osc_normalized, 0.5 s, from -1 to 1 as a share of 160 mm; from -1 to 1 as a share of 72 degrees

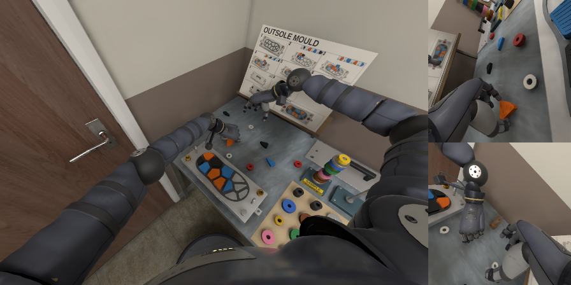R 573 -320 174, 1 0 -100, 72 70 1, 49, tips 15 3 125, 15 91 125, 7 43 74, -10 40 66, -22 39 59. L 576 -223 18, 34 -16 -93, 39 92 -2, 26, tips 15 -18 124, 15 -74 125, 6 -43 74, -10 -40 66, -21 -39 60. Base. Head -14 52. Camera 123 -19 630, 60 -15 -79, -25 -97 0

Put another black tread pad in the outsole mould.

[0.000, 0.000, 0.000, 0.000, 0.000, 0.000, -0.03, 0.000, 0.000, 0.000, 0.000, 0.000, 0.000, 0.000, 0.000, 0.000, 0.000, 0.000, 0.000, 0.000, 0.000, 0.000, -0.004, 0.002, -0.004, 0.000, 0.000, 0.000, 0.85, 0.004, -0.032, -0.002, 0.003, 0.044, -0.008, 0.000, 0.000, -0.010, 0.000, 0.000, -0.010, -0.001, 0.000, -0.013, 0.000, 0.000, 0.000, 0.000, 0.000]
